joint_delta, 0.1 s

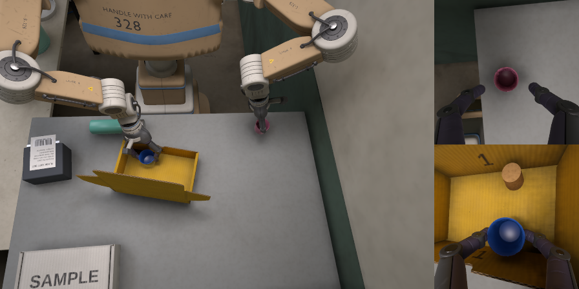R joints 90 5 -118 103 -53 -31 -70, 392 -50 42, 37 18 -91, -22 -94 -27, 45, tips 0 -30 146, 0 31 146. L joints 109 34 -133 131 -75 -10 -1, 283 362 96, 2 32 -95, 100 -6 0, 70, tips 0 44 146, 0 -43 147. Torso joints 507. Base. Camera 690 76 960, -34 12 -93, 8 99 10

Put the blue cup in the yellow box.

R495502497498505496497485t500503499i500495499 L500500500499500500500501t500500500i500500500 B500500500
